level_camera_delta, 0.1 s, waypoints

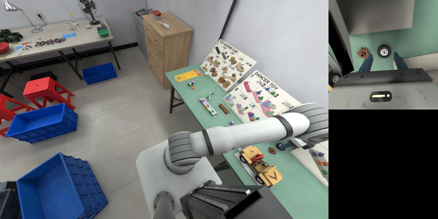R 778 708 203, 1 100 0, 95 -1 31, 61. Base. Camera 757, 0 83 56, 100 0 0

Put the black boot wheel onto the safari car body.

R502532500500500500500 B500500500
